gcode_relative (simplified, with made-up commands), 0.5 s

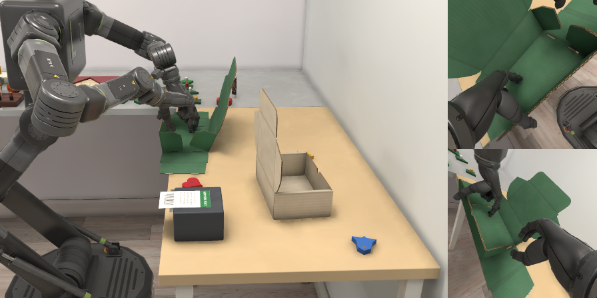R 382 -136 902, 21 17 -96, 74 61 27, 34, tips 25 27 125, 24 78 126, 7 74 126, -9 40 67, -21 39 60. L 361 62 836, -30 8 -95, -92 23 31, 96, tips 15 10 123, 24 -106 124, 6 -107 125, -10 -40 67, -21 -39 60. Base. Camera 428 -1575 1455, 5 91 -40, 100 -5 1

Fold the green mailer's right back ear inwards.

T1 G91 G1 X0.0 Y0.0 Z0.0 A0.0 B0.0 C0.0 S27.0
T1 M100 (thumb) 18.1 63.4 -47.5
T1 M100 (index) 1.6 50.2 -25.7
T1 M100 (middle) -2.3 64.0 -22.4
T1 M100 (ring) -7.6 102.9 24.2
T1 M100 (little) -18.8 81.0 26.4
